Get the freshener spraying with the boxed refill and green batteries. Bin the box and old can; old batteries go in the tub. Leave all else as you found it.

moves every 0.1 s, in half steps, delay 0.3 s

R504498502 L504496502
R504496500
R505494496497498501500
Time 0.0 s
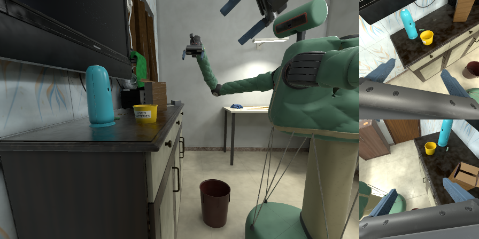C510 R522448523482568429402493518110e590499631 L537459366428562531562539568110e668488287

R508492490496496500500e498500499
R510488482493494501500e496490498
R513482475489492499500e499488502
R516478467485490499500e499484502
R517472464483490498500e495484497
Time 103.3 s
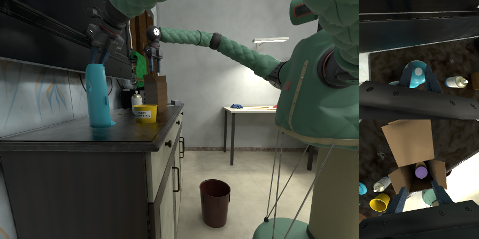C510 R463470504500600499548500588059e572408570 L422473405440573533549500587029e538453292

R503562506e481532506
R503560504e480530503
R501560503e479528500
R502556501e480526498
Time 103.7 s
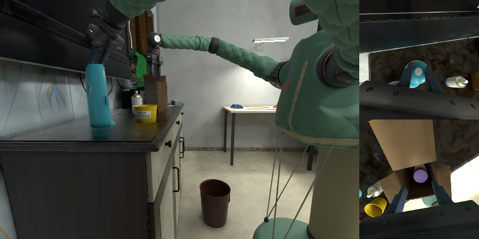C510 R464480505500600500548500588059e570414573 L422473405440573533549500587029e538453292

R502550501e480526498
R502544501e480524498
R503534499e481520497
R503528499e482520495
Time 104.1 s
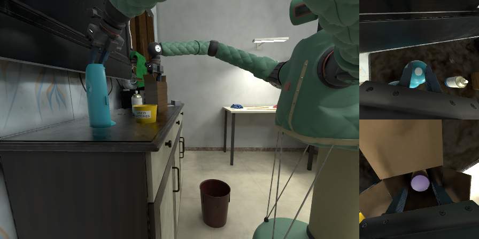C510 R464494506500600500548500588059e569419575 L422473405440573533549500587029e538453292

R503520499e483516493
hold
R500498500500500500500
R500496500500500500460
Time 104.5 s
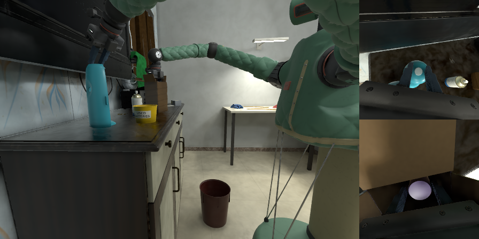C510 R464501506500600500548500588059e567422576 L422473405440573533549500587029e538453292

R501498498500500500460
R501498498500500500460
R501498498500500500460
R503498499500500500490
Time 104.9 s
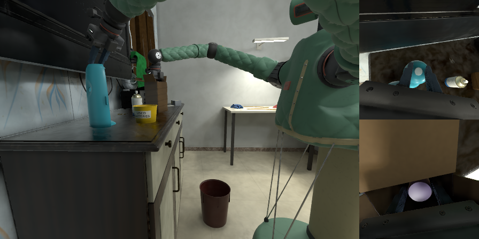C510 R464502506500600500548500588059e567422576 L422473405440573533549500587029e538453292

R502498501500500500490
R500498500500500500490
hold
hold
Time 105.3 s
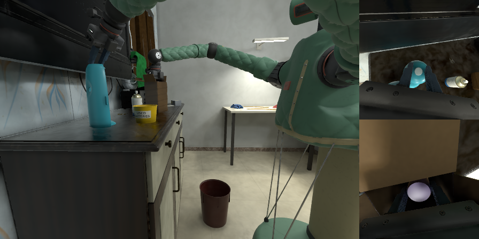C510 R464502506500600500548500588053e567422576 L422473405440573533549500587029e538453292

hold
hold
R503480499
R503462499
R501444498e498486487
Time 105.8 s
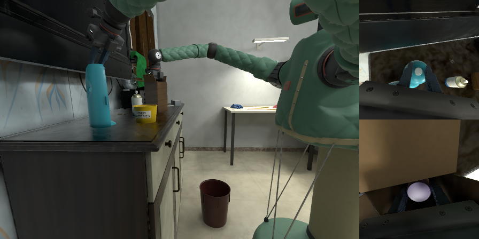C510 R464502506500600500548500588053e567423576 L422473405440573533549500587029e538453292

R501434498e500480484
R501428498e500480484
R501426498e499484486
R501420498e500480484
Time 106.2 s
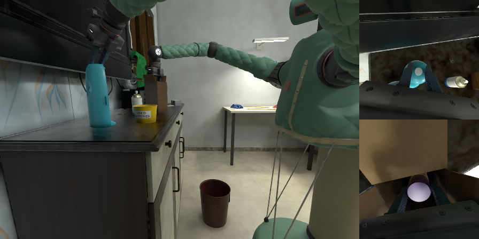C510 R464497506500600500548500588053e568420576 L422473405440573533549500587029e538453292

R502412501e501476482
R502398501e501472478
R501390498e501470473
R502388496e498470470
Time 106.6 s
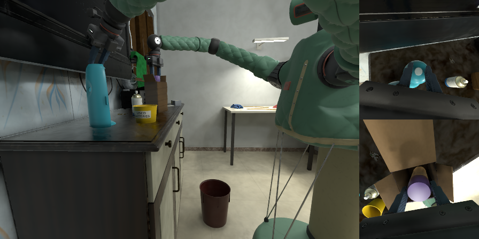C510 R464479505500600500548500588053e570415574 L422473405440573533549500587029e538453292

R499388493e496470466 L498526499
R494406469e483472452 L501514498
R490432440500502500500e468476437 L504496497497500496500
R486468413500504500500e456486430 L507476495
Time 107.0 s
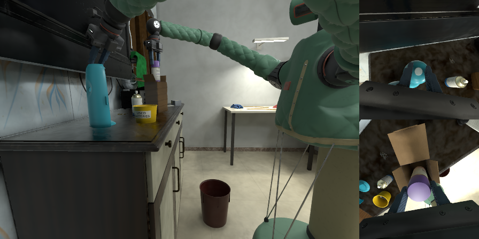C510 R464459506500600500548500588053e573407570 L422473405440573533549500587029e538453292

R488494398e449494426 L513454493500500500540
R489508396499504502500e446500425 L526446498503500504540
R489514396499504502500e443506421 L540450506503502506540
R487518399500504500500e441512420 L558460516506504510532
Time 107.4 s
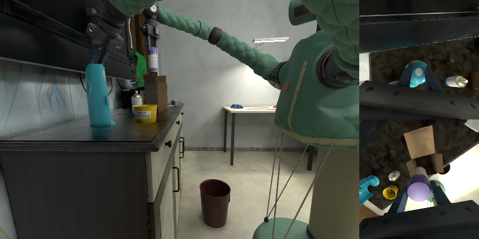C510 R461442494500600500549500587053e570400559 L422472404441574533549500587029e538451293

R484524400500504500500e440516417 L576472523508504514500
R483530402499504502500e444520419 L586478526511504517500
R485532403499504502500e447524418 L591476529513506518500
R485534407e448526417 L595474531513506518500
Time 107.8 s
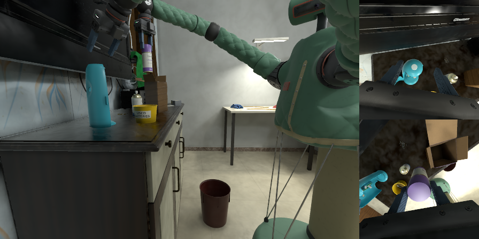C510 R457445470500600500551500586053e561399544 L430462405438570536550500587075e542448289

R485536410500504500500e448530417 L596474532511506517500
R488534418e453532419 L594480536512506520500
R490530431e459532430 L580492537510506519500
R493524446497502501500e465530440 L540520540508504511500
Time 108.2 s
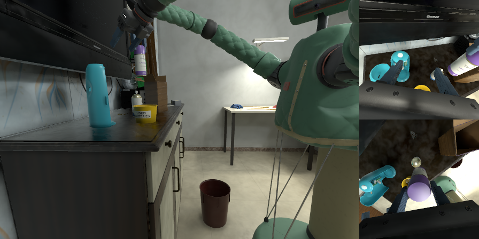C510 R453452451500600500554500584053e553400529 L446458409431559543552499585075e550450279

R494514465e473524453 L493544537504502505500
R496508486e479520468 L476546530
R501500498500500500500e482518479 L480532519
L492514510
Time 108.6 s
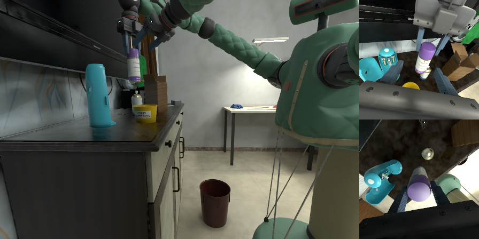C510 R450460433500600500555500583053e547404516 L465455417426545550556500583075e552453276

hold
hold
L504498502
L501500503
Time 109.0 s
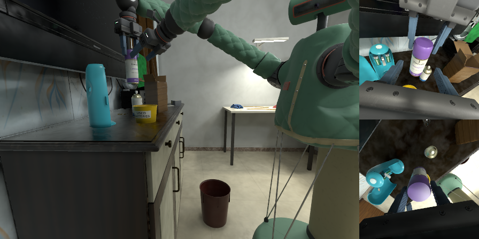C510 R449462429500600500556500583053e546404514 L460465422426544551556500583075e549457279

hold
R503498504 L503500504
R503496506 L503500506
L502498505
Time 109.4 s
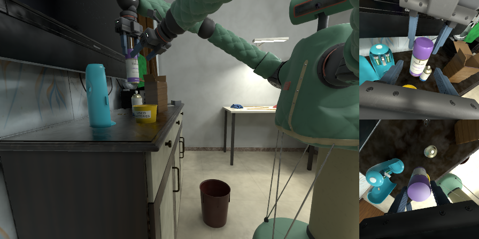C510 R449461429500600500556500583053e546404514 L460465422426543551556500583075e549457279

hold
hold
L492504510
L482508520502502501500
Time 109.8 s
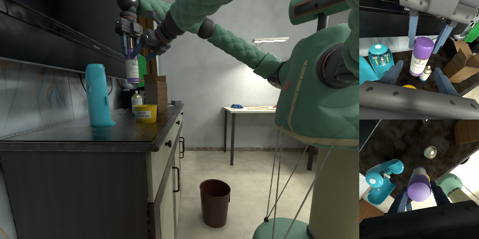C510 R449461430500600500556500583053e546404515 L460465422426544551556500583075e548457279

L474512527502504501500
L471514528502504501500
L474514522
L480510519
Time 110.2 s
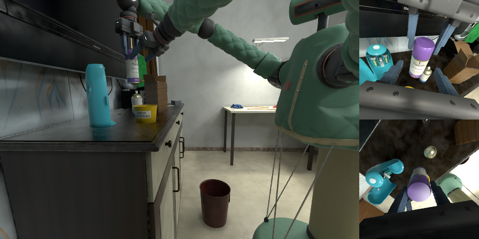C510 R449461430500600500556500583053e546404515 L458466424426543551557499582075e546458281

L483508518
L484506516
L492504511
hold
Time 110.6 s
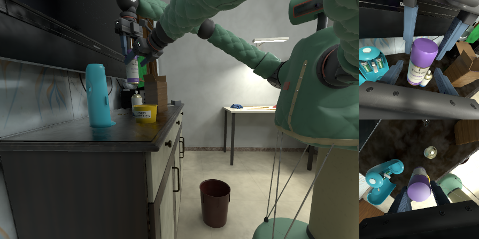C510 R449462430500600500556500583053e546404515 L451470429427543553558499581075e542459285

hold
L504496502499500502460
L504496502499500502460
L504496502500500500460
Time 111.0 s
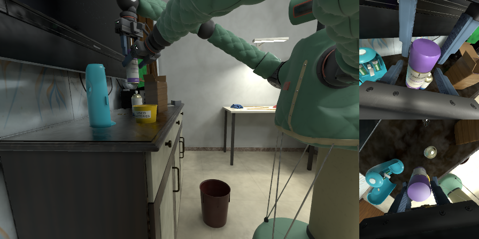C510 R449461430500600500556500583053e546404514 L449472431427543553558499581075e540460287

L504496502500500500460
L503496504500500500460
L504496502500500500490
L504496502500500500490
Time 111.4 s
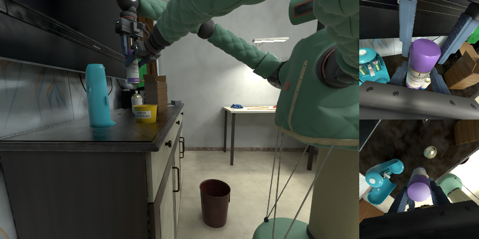C510 R449461430500600500556500583053e546404515 L449471431426542553558499581052e540460287

L504496502500500500490
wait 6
L506494501
hold
hold
hold
R503486504
R503476504
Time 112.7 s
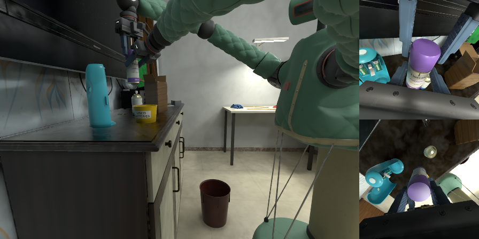C510 R449461430500600500556500583053e546404514 L449471430427543553558499581051e541460287

R504466502
R504460502
R504464502e492504473
R501464503
R504458502
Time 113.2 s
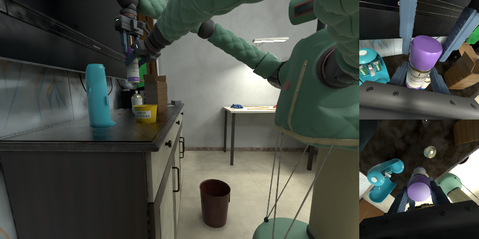C510 R449458430500600500556500583053e546403514 L449471430427542553558499581051e541460287

R503454504
R503454504e491504470
R504462502e492504468
R504478502
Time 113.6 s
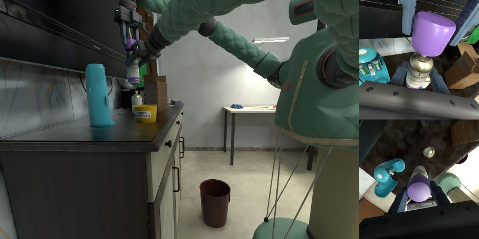C510 R449451430500600500556500583053e548401512 L449471430427543553558499581051e541460287

R504492502
hold
hold
R501502519 L508498489501490503500
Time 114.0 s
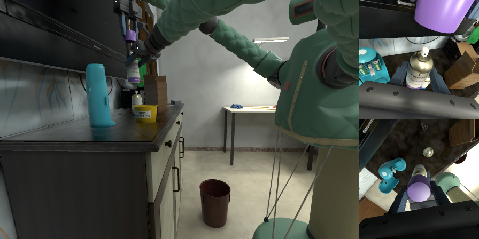C510 R449443430500600500556500583053e549399510 L449471430427542553558499581051e541460287

R499510538 L514500474501480503500
R497522560e487524527 L518506467500472500500
R495534572e488526534 L518508462498468499500
R492556573e484536541 L516514459499466502500
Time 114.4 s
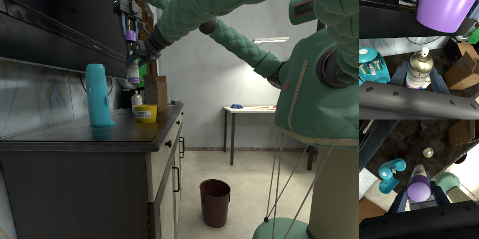C510 R449443431500600500556500583053e549399511 L449471429425542551556499583051e541461287

R494576561e477544538 L511520458499466502500
R496592541e474548527 L503530456500464500500
R498600524e473550517 L497538455500464500500
R501596514e472548510 L494544458499466502500
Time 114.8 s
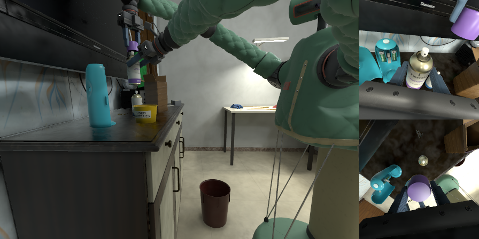C510 R447452445500600500556500583053e550402522 L453474421415541533536500593051e542462285

R502582513e473546508 L492546461499468502500
R502562513e476540503 L492538468499472502500
R504544509e479534497 L496526477500480500500
R503518506 L501512489500488500500
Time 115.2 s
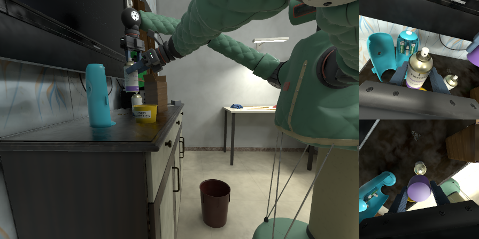C510 R446473451500600500556500583053e547409530 L452482411409541510510500599051e541465286

hold
hold
hold
L501498503
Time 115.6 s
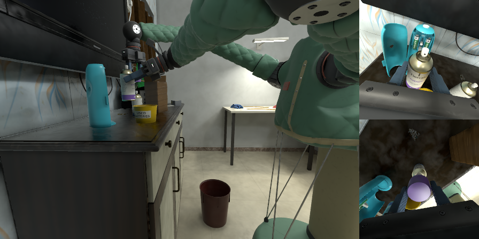C510 R446484453500600500556500583053e546413532 L450489405409541495495500600051e539468288

hold
R504498502 L501498503
L501498503
hold
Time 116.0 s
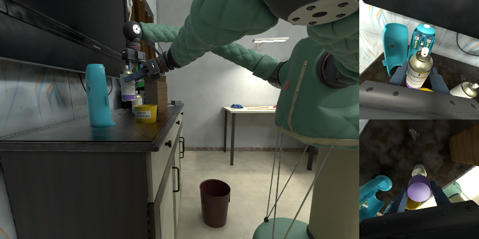C510 R446484453500600500556500583053e546413532 L450489405409541495494500600051e538468288

hold
hold
R503514504
R501532503
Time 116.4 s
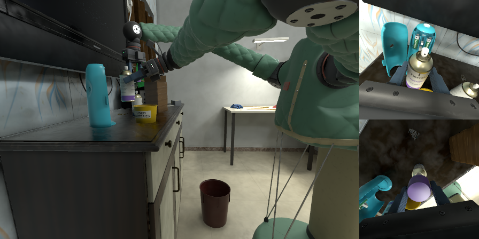C510 R446484453500600500556500583053e546413532 L450490405409541495494500600051e538468288

R501546503e477532488
R501548503e477532488
R504544502e478534490
R505536503e478532490
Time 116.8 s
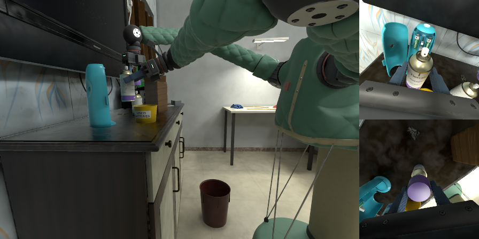C510 R446489453500600500556500583053e545415533 L450490405409541495494500600051e538468288

R504530502e479530488
R503524504
R503520504
R502516501
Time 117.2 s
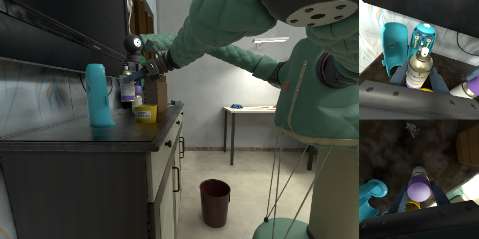C510 R446498453500600500556500583053e543418533 L450490405409541495494500600051e538468288

R502514501
R502520501
R502522501
hold
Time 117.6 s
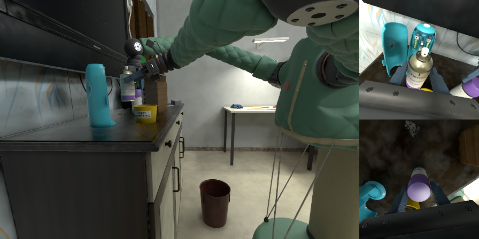C510 R446502453500600500556500583053e542420534 L450490405409541495494500600051e538468288

hold
R502502501e490512485
R502482501e494504485
R504456502e496496486
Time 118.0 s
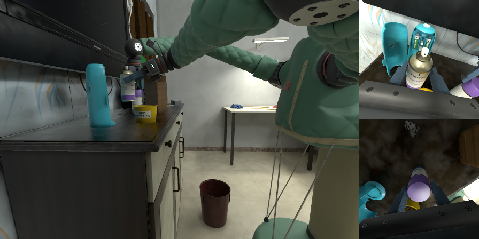C510 R446503453500600500556500583053e541421534 L450490405409541495494500600051e538468288

R505432503e501488487
R507420504e500488484
R505414503e498488478
R503400504e500484475
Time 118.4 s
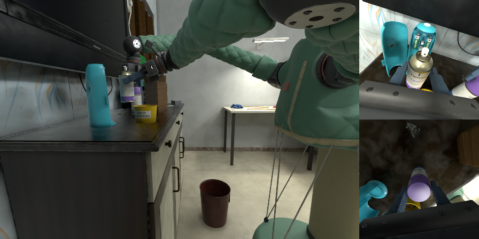C510 R445498453500600500556500583053e543419533 L449490405409541495494500600051e538468288

R499390502e500482470
R500384500e500480466
R502380501e501478462
R504382505e501480462
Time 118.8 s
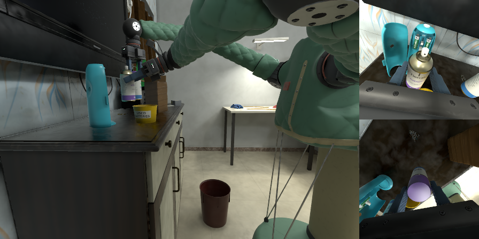C510 R446478453500600500556500583053e546412532 L450490405409541495494500600051e538468288

R508386514e499484468
R517414544500498500500e507490499
R528440577500496500500e515494535
R536470602500494500500e521502562
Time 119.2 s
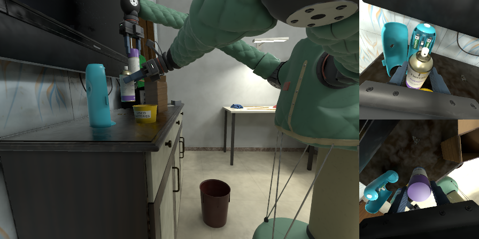C510 R446452453500600500556500583053e550403528 L450490405409541495494500600051e538468288

R539488608501494498500e524508568
R539496608501496498500e523514570
R537494603500494500500e525516566
R538494605500494500500e527518567
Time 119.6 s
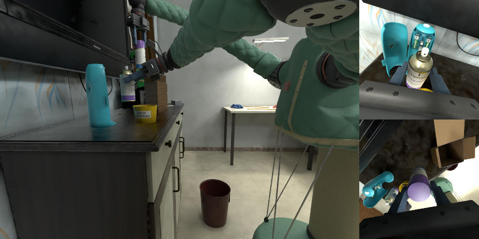C510 R452442470500600500553500585053e558399537 L450490406409541495494500600051e538468289

R537496603500494500500e527518563
R533506586e520520552
R524518564501498498500e508524536
R513530535501498498500e493524517
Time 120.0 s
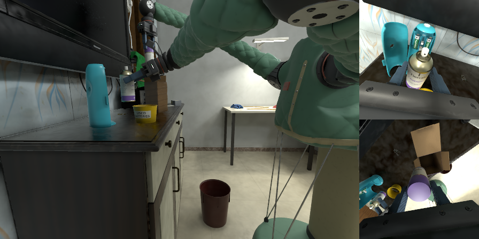C510 R459441493500600500549500587053e568400556 L450490405409541495494500600051e539468288

R506534510e484522505
R503522499e481516497
hold
hold
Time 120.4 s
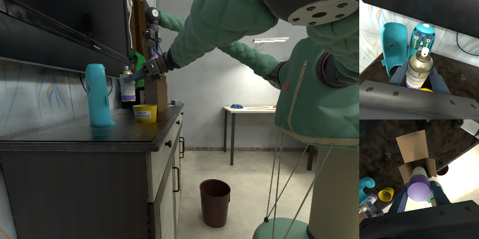C510 R463446505501600500548499588053e574403566 L450490406409541495494500600051e539468288

hold
hold
hold
R502498496
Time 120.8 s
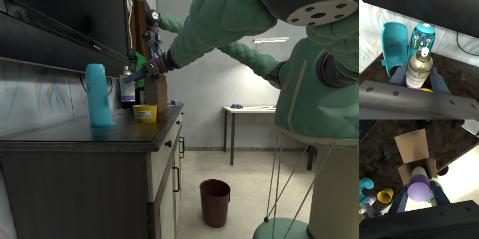C510 R463448505501600500548499588053e574404568 L450490406409541495494500600051e538468288

hold
R504496497
hold
hold
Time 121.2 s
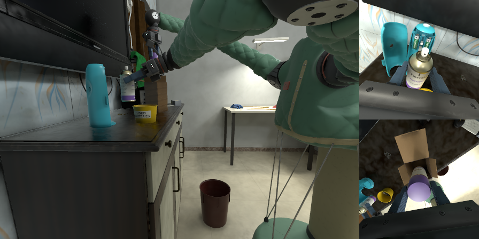C510 R463448504501600500548499588053e574404567 L450490406409541495494500600051e538468288

hold
R504514502
R504534502499498502500
R504552502e482526504
R504564502e480528503
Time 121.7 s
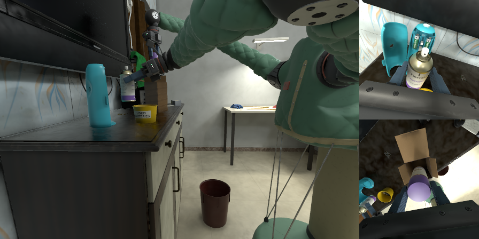C510 R463448504501600500548499588053e574403567 L450490406409541495494500600051e538468288

R504578500e477534505
R503584499e474538506
R502582501e473538503
R502576501e474536502
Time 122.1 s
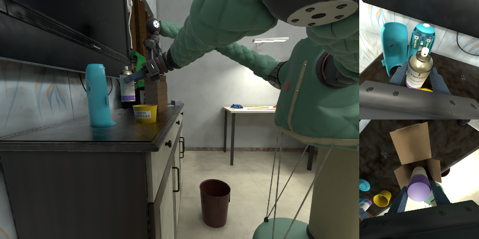C510 R463462504500600500547500588053e573407570 L450490406409541495494500600051e538468288

R504568500e473534499
R504556500e476530498
R502552501e474530497
R503546499e475528495
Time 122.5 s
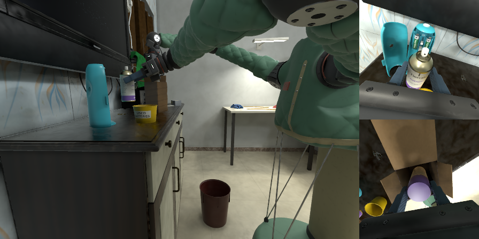C510 R463480504500600500547500588053e571414573 L450490406409541495494500600051e538468288

R503538499e478524495
R502532501e479522493
R502528501e480520491
R504526500
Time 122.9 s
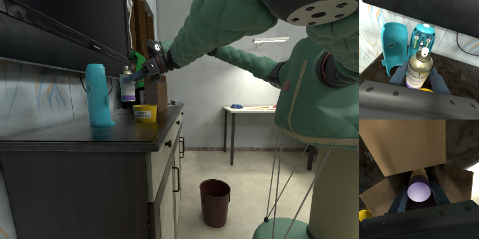C510 R463492504500600500547500588053e569418575 L450490406409541495494500600051e538468288

R504524500
R503524499500500500510
R503514499500500500508
R502504501
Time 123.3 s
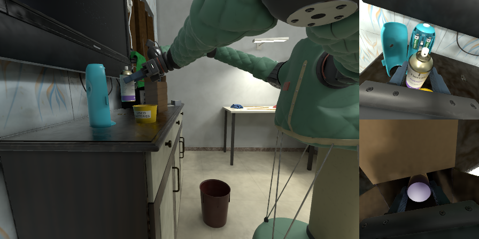C510 R463499504500600500547500588053e568421575 L450490406409541495494500600051e538468288

R502496501
hold
hold
hold
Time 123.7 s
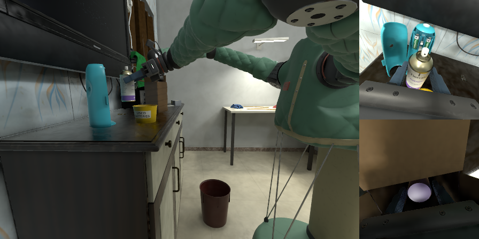C510 R463502504500600500547500588062e567423576 L450490406409541495494500600051e538468288

hold
hold
hold
hold
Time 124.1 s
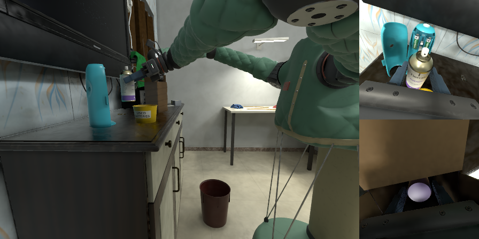C510 R463502504500600500547500588061e567423576 L450490406409541495494500600051e538468288

R503478499
R503458499e493490485
R503436499e496480482
R503418499e496480482
R503408499e497478480
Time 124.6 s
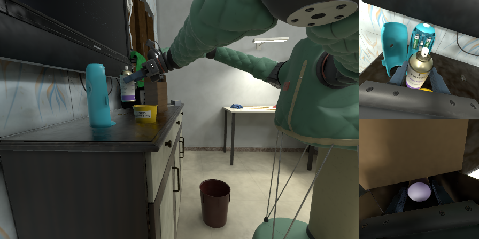C510 R463500504500600500547500588061e567422576 L450490406409541495494500600051e538468288

R502404496501500503467e496476477
R493408476499494506500e488478468
R483420452497488510500e476484460
R473438424496480516500e466490454
